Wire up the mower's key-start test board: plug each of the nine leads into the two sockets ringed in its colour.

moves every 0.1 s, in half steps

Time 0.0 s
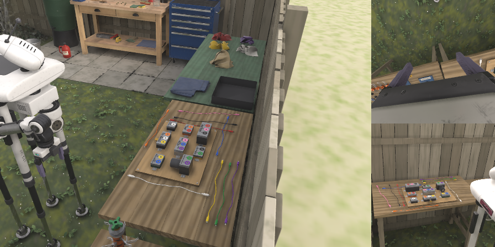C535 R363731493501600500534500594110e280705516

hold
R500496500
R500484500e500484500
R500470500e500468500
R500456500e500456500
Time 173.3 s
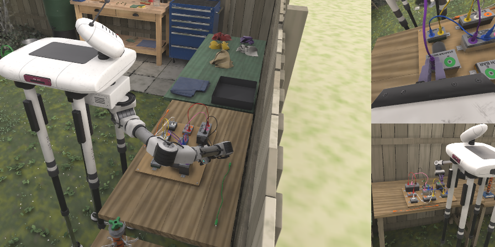C535 R514768553420556523528500596011e487708494

R499518501
R499522501
R499524501
R499522501
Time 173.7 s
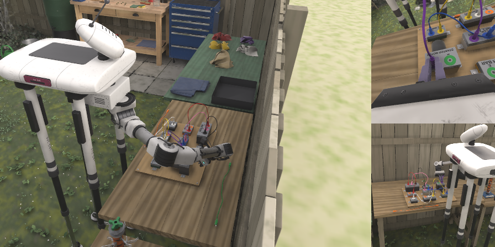C535 R514770553420555523527500596011e488709494

R499520501
hold
hold
hold
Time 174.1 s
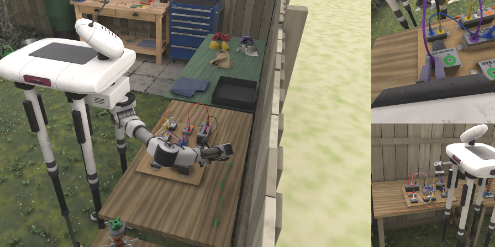C535 R514770553419554523527499596011e488710494

R499508501
R500498500
R500496500
hold
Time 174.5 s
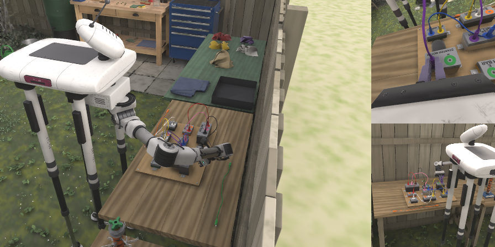C535 R514770553420556523527500596011e487709494

hold
R501496501500500500515
hold
hold
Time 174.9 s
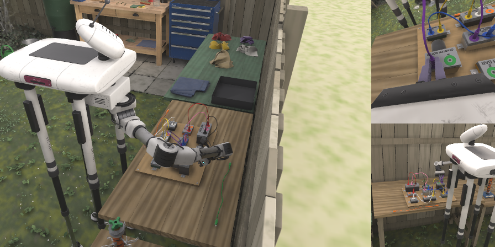C535 R514770553421556523527500596015e487709494

hold
hold
hold
R508496497498500496500
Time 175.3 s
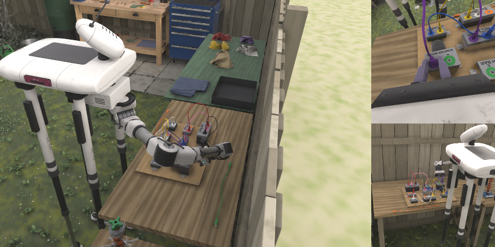C535 R514770553420556523527500596026e487709494

R524486492498500487500
R538476488495500479500
R542472486491500471500e496456499
R533470490490500467500e484442494
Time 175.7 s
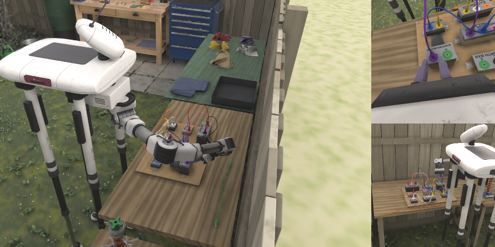C535 R519766551427564521528499596026e487704493

R518468495488500462500
R514472502490500469500
R523478510496500483500
R545488519500496492500
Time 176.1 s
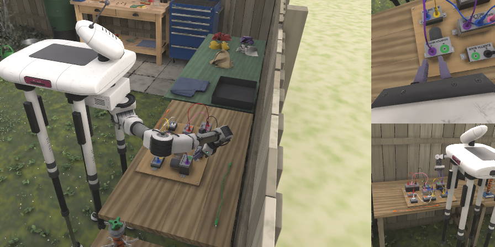C535 R525760551444581516527500596026e484695492

R568494526498486490500
R580498531496474483500e560492553
R577498531494464476500
R571500529497458470500
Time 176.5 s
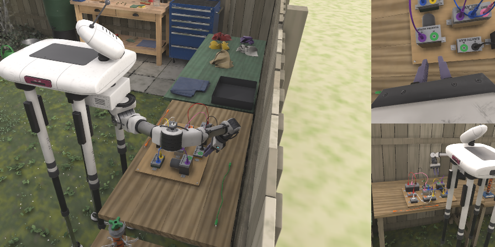C535 R539759557451587506512499599026e494693502

R570502527499452465500
R572502527504450463500
R570502527505448464500e517490523
R570506527508448464500
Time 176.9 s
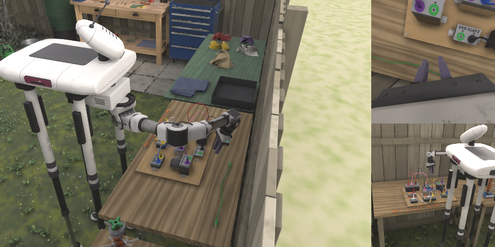C535 R553759563473596495477499597026e499692508

R570510527511448464500
R568518526515450465500
R565526526518450468500e500528492
R559536524521450470500e493540483
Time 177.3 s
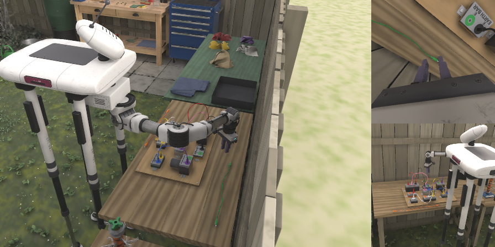C535 R567762569498600499444500583026e500696508

R552546523522448472500e490550481
R542558516527448473500e484570473
R530566511530448476500
R519570506530452478500
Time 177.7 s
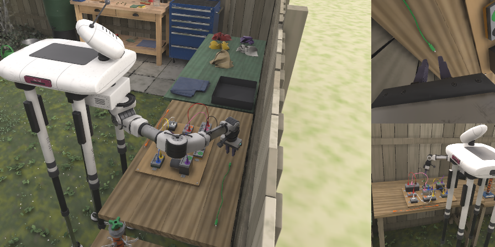C535 R576773572513597520418500557026e498709504

R509576505529454483500e470588476
R503566503525460487500e475576486
R500550500521468492500e481564494
R500528500514480494500e487540496
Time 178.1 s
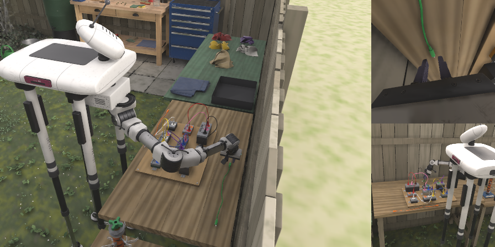C535 R577786573513591540405500531026e493725501

R500514500
hold
R499500501
hold
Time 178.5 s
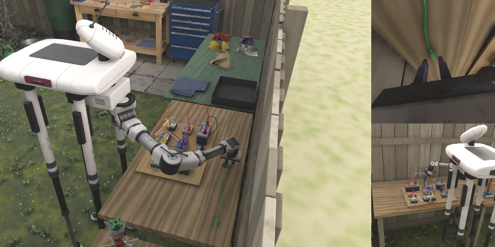C535 R577788573513589543404501528026e492727500

R500508500501498501500
R500524500
R499530501
R500524500
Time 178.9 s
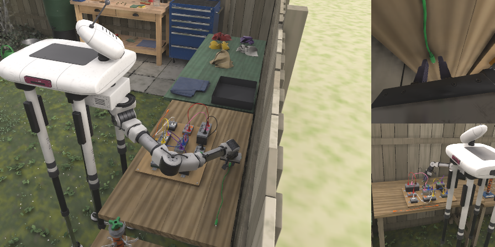C535 R577792573512589544404500527026e492729501

R501514499499500499475
hold
hold
hold
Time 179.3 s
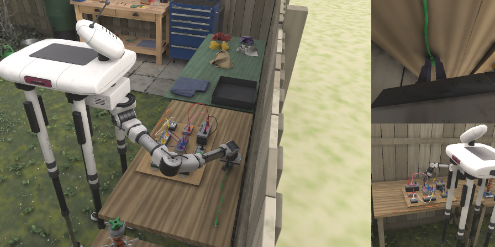C535 R577794573513589543404501527012e492730501

hold
hold
R500490500
R500472500
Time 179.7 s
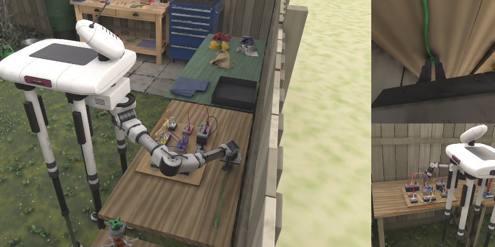C535 R577793573513589543404501527010e492730501

R500446500496504502500e508462497
R500424500488510505500e518432500
R494406500478518510500e526406507
R487396499468524515500
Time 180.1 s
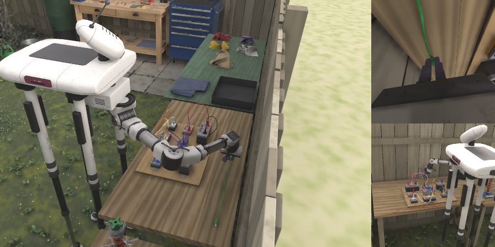C535 R577779573512593535406500533010e495718501

R471392496460530518500
R451398491456536522500e523382534
R427416486455540527500e518390537
R407438484455540532500e510412533
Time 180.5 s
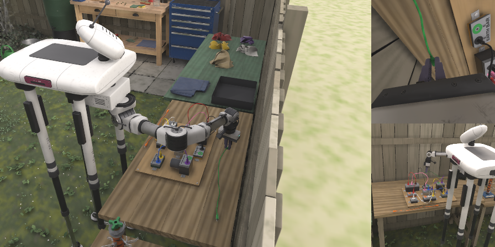C535 R568759572504600505417500555010e499695507

R393462482457538536500e507440528
R386480481460540539500e507458525
R383494481463540542500e505474518
R381500480466540544500e506488514
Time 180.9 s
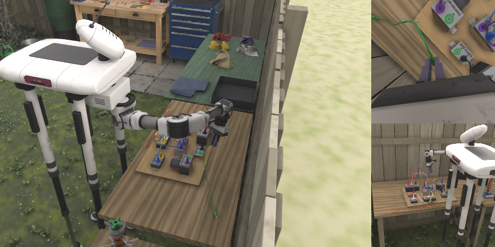C535 R545753568477595479435500576010e500685512

R381506480471540547500e503498505
R381510483473540548500e501508499
R394518483477538549500e503522494
R414528488481536548500e509520502
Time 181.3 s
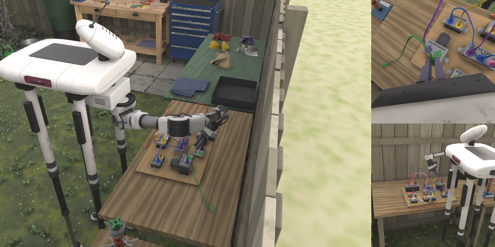C535 R522755564442577473458500591010e500686512

R443536492487532539500e512518508
R473536497490524529500e516524512
R490528499495514520500e515528510
hold
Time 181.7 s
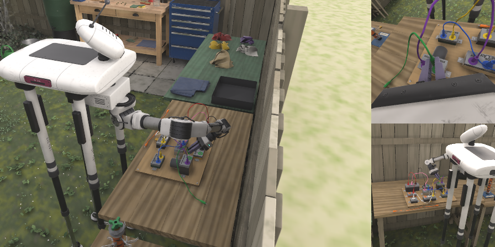C535 R515761563423560480474500597010e503690514

R500506500500502503500
R500500500
hold
hold
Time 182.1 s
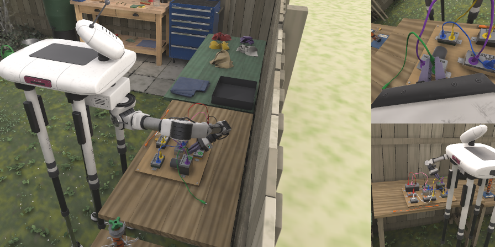C535 R515762563422559480475500597010e503691514

hold
R504512501499500504500
R507524504497500506500
R507526504497500506500
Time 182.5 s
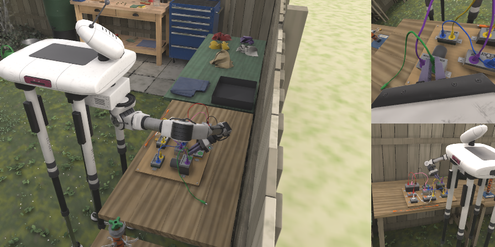C535 R516764563420557480475500597010e505694515

R503520503
R501514501
R501512501
R507510501
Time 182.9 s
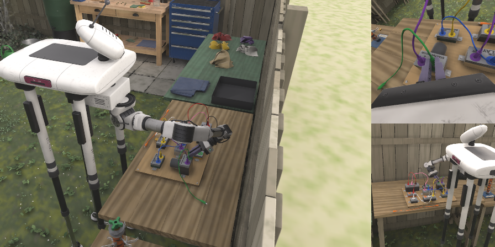C535 R516767563420556480475500597010e506696516

R511508502
R509514502
R501522501
R499526499
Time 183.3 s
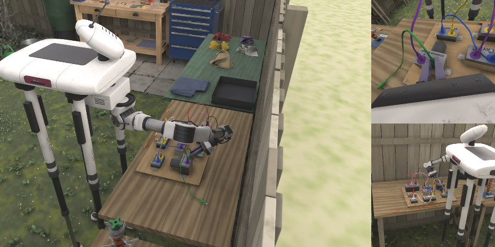C535 R517768563419555479475500597010e507698517

R499528499
R500524500
hold
hold
